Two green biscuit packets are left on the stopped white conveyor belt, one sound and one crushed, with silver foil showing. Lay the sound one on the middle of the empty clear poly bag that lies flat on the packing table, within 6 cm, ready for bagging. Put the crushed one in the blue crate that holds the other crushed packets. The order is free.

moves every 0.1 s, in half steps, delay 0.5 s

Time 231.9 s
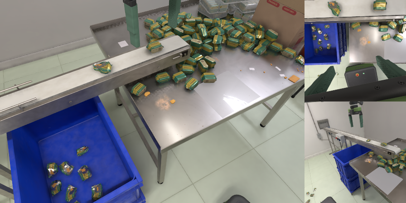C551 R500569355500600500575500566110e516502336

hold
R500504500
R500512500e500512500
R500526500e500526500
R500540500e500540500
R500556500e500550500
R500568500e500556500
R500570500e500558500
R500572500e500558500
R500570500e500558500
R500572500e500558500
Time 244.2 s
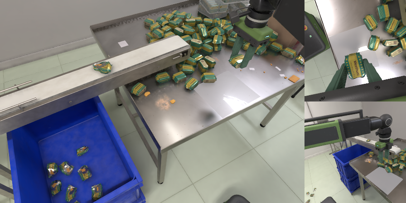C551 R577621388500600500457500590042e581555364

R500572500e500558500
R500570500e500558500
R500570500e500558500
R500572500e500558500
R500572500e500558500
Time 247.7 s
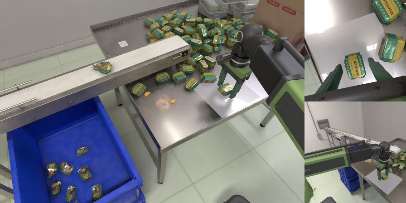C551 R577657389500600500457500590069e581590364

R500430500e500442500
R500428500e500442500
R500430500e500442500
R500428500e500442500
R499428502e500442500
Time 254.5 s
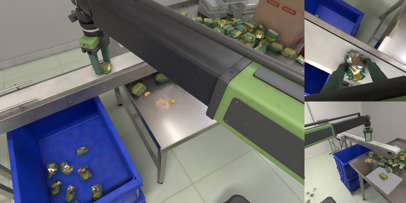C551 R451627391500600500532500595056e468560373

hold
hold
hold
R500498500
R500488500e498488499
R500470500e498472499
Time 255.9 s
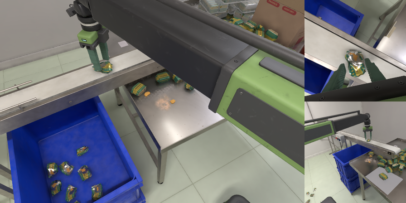C551 R451619391500600500532500595052e468551372

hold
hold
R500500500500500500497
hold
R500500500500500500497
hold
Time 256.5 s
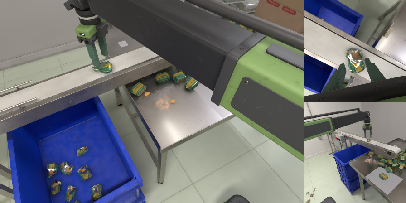C551 R451617391500600500532500595050e468550372

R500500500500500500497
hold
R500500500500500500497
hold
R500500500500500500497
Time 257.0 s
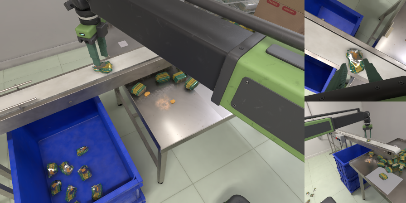C551 R451617391500600500532500595044e468550372

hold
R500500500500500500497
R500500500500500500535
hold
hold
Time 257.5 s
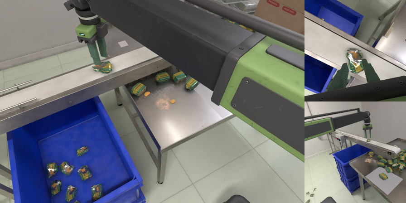C551 R451617391500600500532500595035e468550372

hold
hold
hold
hold
hold
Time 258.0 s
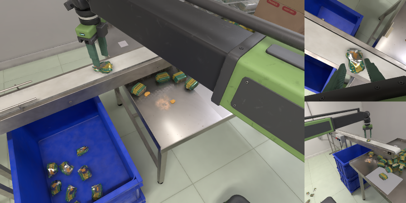C551 R451617391500600500532500595065e468550372

R500502500
R500514500e497514501
R500532500e497532501
R500550500e497546501
R500556500e497556501
R500550500e497550501
R500534500e497534501
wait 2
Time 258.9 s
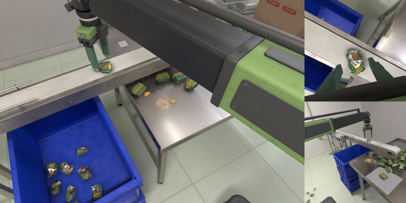C551 R451621391500600501532500595070e468554372

hold
hold
R499500502
R499498502
R499496502
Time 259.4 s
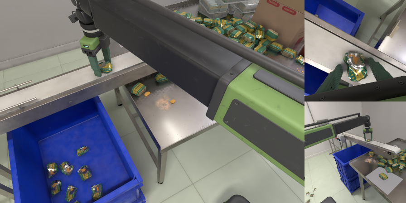C551 R451627391499600500532500595069e468560373

hold
R500496500
hold
hold
R500498500500500500497
hold
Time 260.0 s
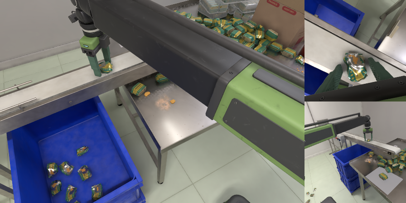C551 R451627391500600500532500595070e468560373

R500498500500500500497
R500500500
R500500500500500500497
hold
R500500500500500500497
hold
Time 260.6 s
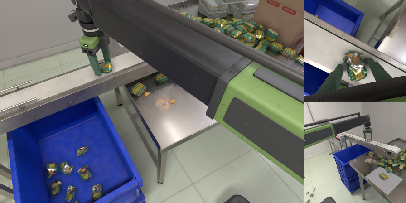C551 R451626391500600500532500595064e468559372

R500500500500500500497
hold
R500500500500500500497
hold
R500500500500500500497
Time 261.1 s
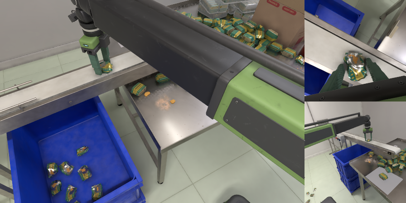C551 R451626391500600500532500595058e468559372

hold
R500500500500500500497
R500500500500500500497
R500500500500500500497
hold
R500500500500500500497
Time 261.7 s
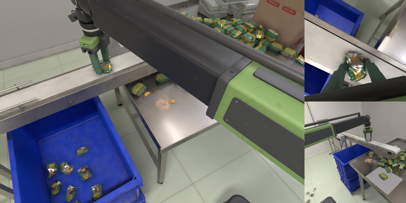C551 R451626391500600501532500595051e468559372

hold
hold
R500490500500500500497e500492500
R500476500e500476500
R500458500e500460500
R500448500e500450500
R500448500e500448500
R500462500e500462500
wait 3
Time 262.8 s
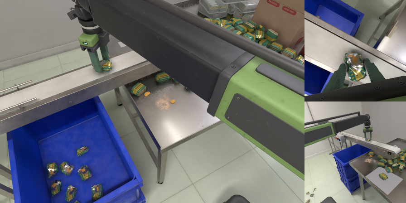C551 R451621391500600501532500595050e468554372

hold
R495500473
R487500442
R477500398
R470500368
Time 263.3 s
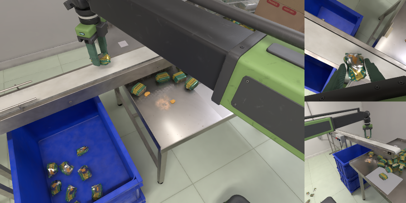C551 R451616391500600501532500595050e468549372

R467500348
R465500341
R464500339
R465500341498500499500
R468500353
R473500372
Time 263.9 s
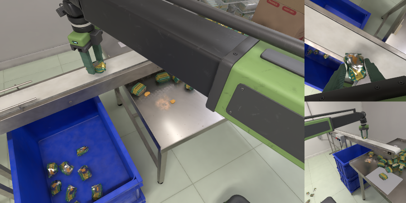C551 R447616374500600501532499595050e465549353

R478500401
R484500431
R491500461
R496500482
hold
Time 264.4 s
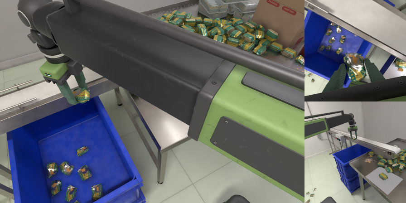C551 R439616342500600501532499595050e459549325

hold
hold
hold
R500506500e500506500
R500516500e500518500
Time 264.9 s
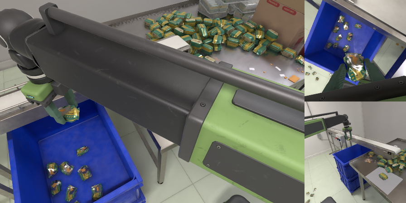C551 R437616330500600501532500595050e458549317

R500532500e500532500
R500546500e500544500
R500558500e500554500
R500570500e500558500
R499570502e500558500
R499572502e500558500
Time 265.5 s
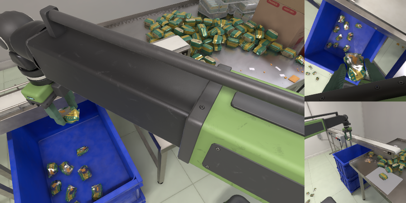C551 R437619330500600500532500595050e458552317

R500570500e500558500
R500570500e500558500
R500572500e500558500
R500570500e500558500
R500572500e500558500
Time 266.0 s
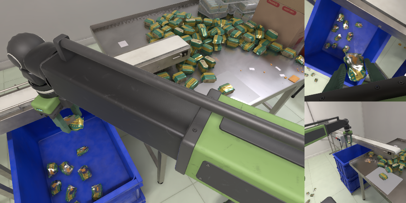C551 R437632330500600500532500595050e458563317

R500572500e500558500
R500570500e500558500
R500570500e500558500
R500570500e500558500
R500568500e500558500
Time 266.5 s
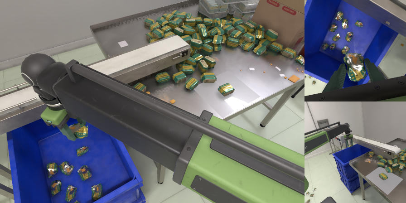C551 R437643330500600500532500595050e458576317

R500562500e500558500
R500550500e500550500
R500532500e500534500
hold
hold
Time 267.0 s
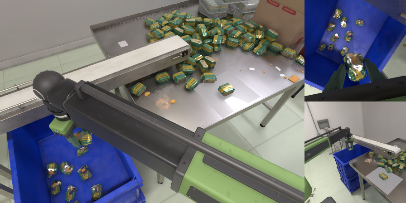C551 R437656330500600500532500595050e458588317

hold
R500500500
R500504500
R500512500e500514500
R500524500e500524500
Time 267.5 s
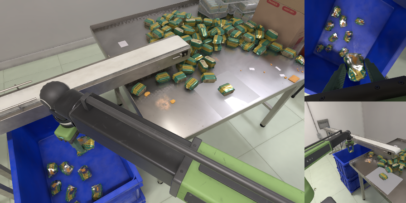C551 R437662330500600500532500595050e458595317

R500536500e500536500
R500546500e500546500
R500556500e500552500
R500566500e500556500
R500570500e500558500
R500570500e500558500
R500572500e500558500
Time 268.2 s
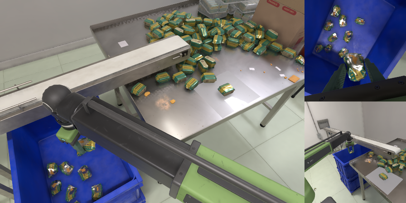C551 R437667330500600500532500595050e458600317

R500570500e500558500
R500570500e500558500
R500572500e500558500
R500572500e500558500
R500572500e500558500
